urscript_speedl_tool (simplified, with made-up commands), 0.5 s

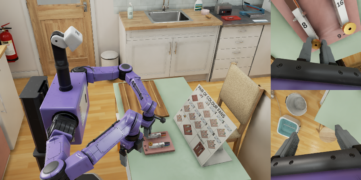R -8 858 739, 0 100 0, 66 0 75, 94. L 83 1054 1084, 0 100 0, -50 0 -87, 24. Base. Camera 1910, 1 56 83, 100 -1 0

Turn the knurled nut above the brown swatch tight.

right: speedl(in_tool([0.000, 0.000, 0.000, 0.00, 0.00, 0.00]), a=5)
right: rq_move(0)
left: speedl(in_tool([0.000, 0.000, 0.000, 0.00, 0.00, -0.12]), a=5)
left: rq_move(204)
set_base([0.000, 0.000, 0.000])
